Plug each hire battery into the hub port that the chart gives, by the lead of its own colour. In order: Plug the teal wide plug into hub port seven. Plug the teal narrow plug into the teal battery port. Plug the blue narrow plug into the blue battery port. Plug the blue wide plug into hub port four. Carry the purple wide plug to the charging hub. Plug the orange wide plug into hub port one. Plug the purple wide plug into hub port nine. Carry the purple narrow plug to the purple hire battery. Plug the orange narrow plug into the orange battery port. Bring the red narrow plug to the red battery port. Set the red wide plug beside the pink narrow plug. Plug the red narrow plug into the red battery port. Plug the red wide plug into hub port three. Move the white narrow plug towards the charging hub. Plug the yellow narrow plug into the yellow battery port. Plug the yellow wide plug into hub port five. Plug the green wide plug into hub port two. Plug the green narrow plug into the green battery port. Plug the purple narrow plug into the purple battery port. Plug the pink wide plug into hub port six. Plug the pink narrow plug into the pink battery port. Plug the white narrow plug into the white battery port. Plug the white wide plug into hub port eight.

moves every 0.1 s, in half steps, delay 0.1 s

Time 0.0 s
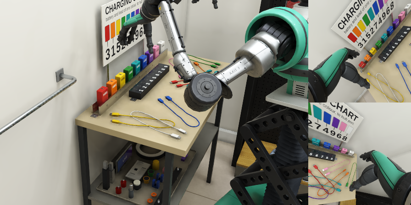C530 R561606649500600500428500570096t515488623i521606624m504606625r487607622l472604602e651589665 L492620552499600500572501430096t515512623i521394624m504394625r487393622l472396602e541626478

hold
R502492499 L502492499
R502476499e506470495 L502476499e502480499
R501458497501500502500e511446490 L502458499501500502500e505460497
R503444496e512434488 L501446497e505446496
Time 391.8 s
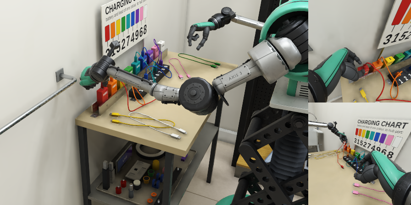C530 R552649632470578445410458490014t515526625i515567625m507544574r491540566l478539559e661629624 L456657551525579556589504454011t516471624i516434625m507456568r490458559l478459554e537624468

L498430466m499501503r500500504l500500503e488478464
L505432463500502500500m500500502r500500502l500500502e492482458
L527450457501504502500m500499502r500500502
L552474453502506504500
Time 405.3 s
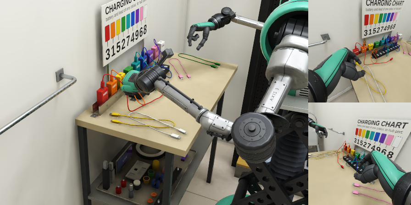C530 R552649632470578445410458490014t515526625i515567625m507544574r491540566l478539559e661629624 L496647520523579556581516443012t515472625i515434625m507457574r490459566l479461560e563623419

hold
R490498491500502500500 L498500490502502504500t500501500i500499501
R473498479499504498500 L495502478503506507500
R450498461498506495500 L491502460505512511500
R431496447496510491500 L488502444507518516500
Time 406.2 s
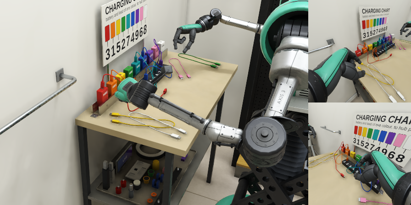C530 R533648618471579446406465500014t515526625i515567625m507544574r491540566l478539559e650630625 L493648505520579558567532433014t515473625i515432626m507457574r490459566l479461560e569625417

R410494430496516491500 L491502454505516515500
R410494430496514491500 L493500470502510510500
R408494431496514491500 L496500486502506505500
R410494430496516491500 L498500496
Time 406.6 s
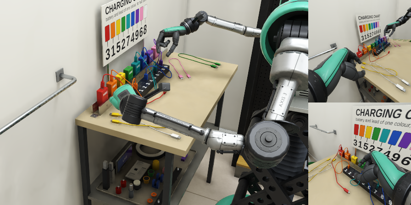C530 R515647603471579447405472510014t515526625i515567625m507544574r491540566l478539559e634632624 L490648495517579559555543428014t515473625i515432626m507457574r490459566l479461560e571627419

R410494430496516491500
R410494430496516491500
R410494430496516491500
R410496430494516492500
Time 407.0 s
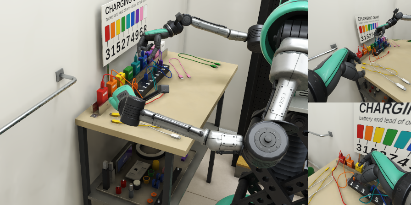C530 R495646589471579447405479521014t515526625i515567625m507544574r491540566l478539559e615633616 L490648495517578560553544427014t515473625i515432626m507457574r490459566l479461560e571628419

R410496430494516492500
R411496428494514492500e414468444
R413498431494514492500e418454449
R421502441494516492500e427454443
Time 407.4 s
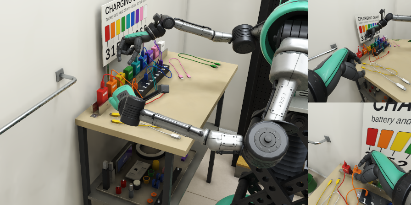C530 R476645574471579446406487532014t515526625i515567625m507544574r491540566l478539559e596629603 L490648495517578560553544427014t515473625i515432626m507457574r490459566l479461560e571628419

R440512454498512495500e445466445
R459524468498508496500e465478456
R480528485498506496500
R494522496
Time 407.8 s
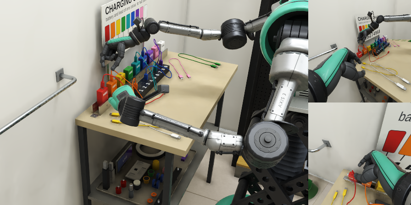C530 R464647565470579446408492539014t515526625i515567625m507544574r491540566l478539559e584621593 L490648494517578560553544427014t515473625i515432626m507457574r490459566l479461560e571628419

R500514500500502500500
R500504500
hold
R500498500
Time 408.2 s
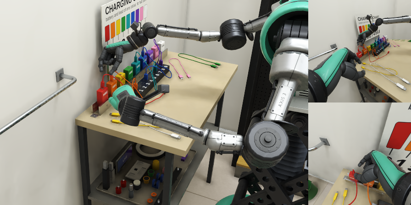C530 R462651564470579446409493541014t515526625i515567625m507544574r491540566l478539559e583621591 L490648495517578560553544427014t515473625i515432626m507457574r490459566l479461560e571628419

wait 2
R499506498
R497516493
R494526487
R494532485e493496490
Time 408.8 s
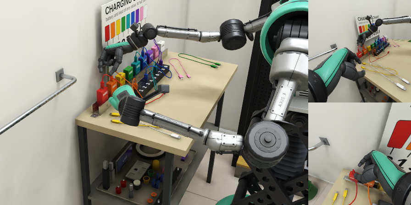C530 R462652563470578446409493541014t515526625i515567625m507544574r491540566l478539559e583621590 L490648495517578560553544427014t515473625i515432626m507457574r490459566l479461560e571628419

R494532485e491490495
R492528486e491488495
R493524490t500500499l500500501e492490492
R497522493e493492494
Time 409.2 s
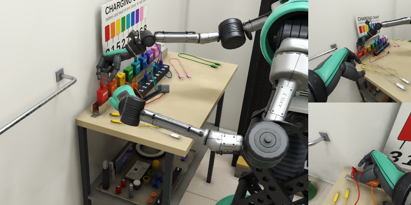C530 R460658560470578446409493541014t515526625i515567625m507544574r491540566l479539559e581619589 L490648495517578560553544427014t515473625i515432626m507457574r490459566l479461560e571628419

R498518496e497494497
R499516498l500501502e497496499
hold
hold
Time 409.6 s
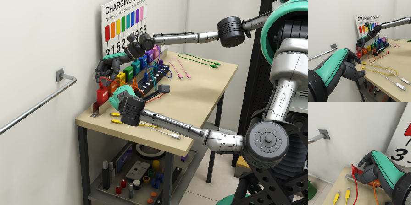C530 R460661558470579447409492541014t515526624i515567625m507544574r491540566l479539559e580617588 L490648495517578560553544427014t515473625i515432626m507457574r490459566l479461560e571628419

Rl499500502
hold
Rt500501500i500498500l499500501
Rt500503500i500496500
hold
Rt500503500i501496500
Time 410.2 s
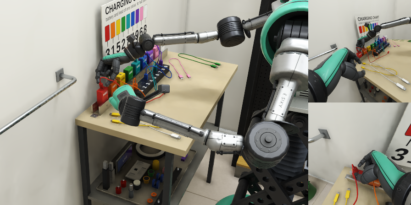C530 R459661558469579447409492541011t515528624i515564625m507544574r491540566l479539559e580617588 L490648495517578560553544427014t515473625i515432626m507457574r490459566l479461560e571628419

Rt500503500i501496500
Ri501496500
Rt500503500i500496500
Ri500496500
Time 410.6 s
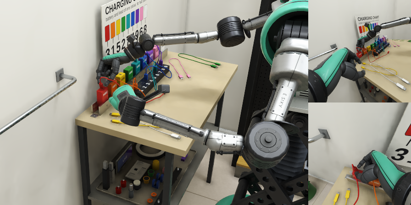C530 R459661558469579447409492541006t515531624i516560625m507544574r491540566l479539559e580617588 L490648495517578560553544427014t515473625i515432626m507457574r490459566l479461560e571628419

Rt500503500i500496500
Ri500496500
Rt499503500i500495500
Rt500503501i501495500
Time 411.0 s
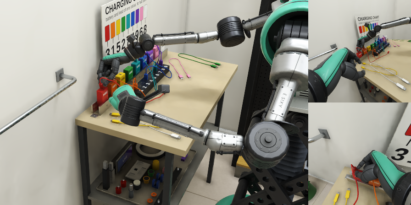C530 R459661558469579447409492541000t516534624i516555626m507544574r491540566l479539559e580617588 L490648495517578560553544427014t515473625i515432626m507457574r490459566l479461560e571628419

Rt500503500i501495499
Rt500504500i501494498
Rt500505500i500498499
Ri500502500
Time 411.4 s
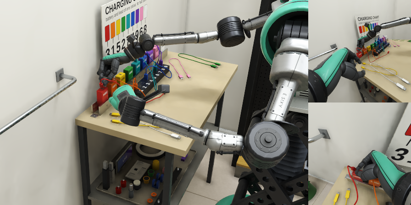C530 R459661558469579447409492541000t515537624i517550625m507544574r491540566l479539559e580617588 L490648495517578560553544427014t515473625i515432626m507457574r490459566l479461560e571628419

Rt500506500i500502501
Rt500506499i500501500
Rt500506500
Rt500506499
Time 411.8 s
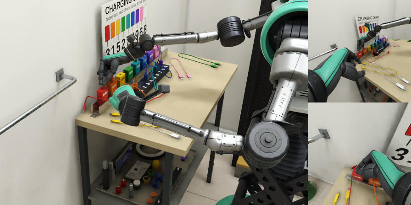C530 R459661558469579447409492541000t515542625i517554626m507544574r491540566l479539559e580617588 L490648495517578560553544427014t515473625i515432626m507457574r490459566l479461560e571628419

Rt501506497i501492497l499500500
Rt502520491i504477491m500500498r499500498l500500498
Rt504532483i507464482m500500497r500500497l500500497
R500506500t506539477i509459475m500500497r500500497
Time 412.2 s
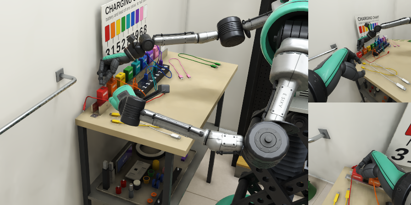C530 R459661558470579447409492541000t514544624i516553626m507544573r490540565l479539558e580617588 L490648495517578560553544427014t515473625i515432626m507457574r490459566l479461560e571628419

R498506501m500500497r500500497l500500498
R499508498498498501500m500500497r500500497l500501498e496492502
R499508498498496501500t510538478m500500497r500500497l500501498e495488502
R501508502497496499500t512534481m500500497r500500497l500501498e497492503
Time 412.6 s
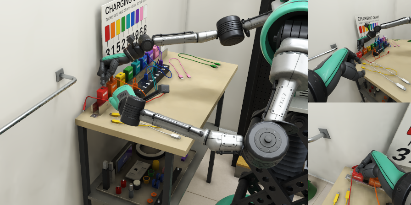C530 R459661558470579446409492540000t508554620i519536619m507545569r490540561l479540554e579616588 L490648495517578560553544427014t515473625i515432626m507457574r490459566l479461560e571628419

R501508502497496499500t511528484i505480484m500500497r500501497l500500498e499496503
R502508504t511528485m500500497l499501498e502500504
Rt512529484m500500497r499501498
Rm500500498r499501499
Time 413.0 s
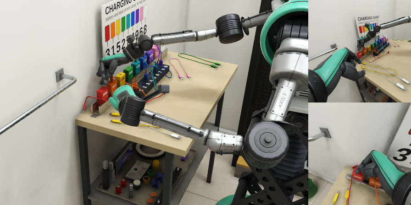C530 R459662558471579445408493538000t507555620i520534618m506548568r491540558l479541551e578614588 L490648495517578560553544427014t515473625i515432626m507457574r490459566l479461560e571628419

Rt512529483i504481485r499501499
Rr500502499
Rm500499499
hold
hold
Rr499501500
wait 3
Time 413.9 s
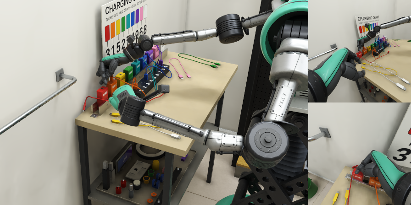C530 R459662558471579445408493538000t507557619i520533617m506550568r490543556l478542550e578614588 L490648495517578560553544427014t515473625i515432626m507457574r490459566l479461560e571628419

hold
hold
hold
Ri504482486
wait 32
R502504499t512526485m500498500
R502502499t511515493i502493495r500499502l500499501
R503502501t509491502i498515505m500496503r501497504l500499503
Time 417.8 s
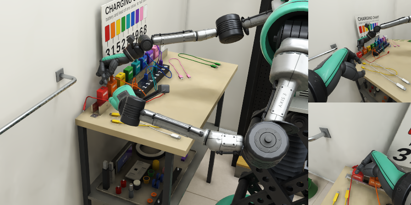C530 R459662558471579445408493538000t507557619i520533617m506550568r490543556l478542550e578614588 L490648495517578560553544427014t515473625i515432626m507457574r490459566l479461560e571628419

R503500501t507474505i495530508m500494506r500498508l501498507e502498510
R503496503t507473505i495529507r500499507l500498506e502496514
R505490507i496525506l500499505e504496520
R509480511t505488502r500500502l500499504
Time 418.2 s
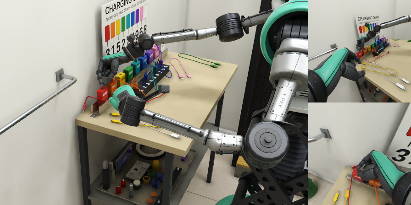C530 R459660558471579445408493538002t512535624i516559625m506544574r490540564l479539557e578614590 L490648495517578560553544427014t515473625i515432626m507457574r490459566l479461560e571628419

R511468515l500500504
R516452521t501499500r500500501l500500504
R520438522l500500501
R526428524l500500499
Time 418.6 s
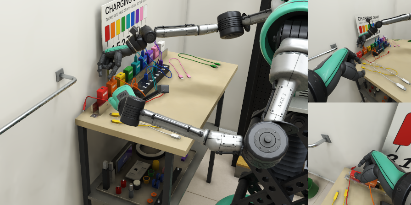C530 R461654561471578445408493538011t515528625i515565625m506544574r490540566l479539561e581613597 L490648495518578560553544427014t515473625i515432626m507457574r490459566l479461560e571628419

R531430521
R548448509501496502500
R567474494502494504500
R586500482502492505500
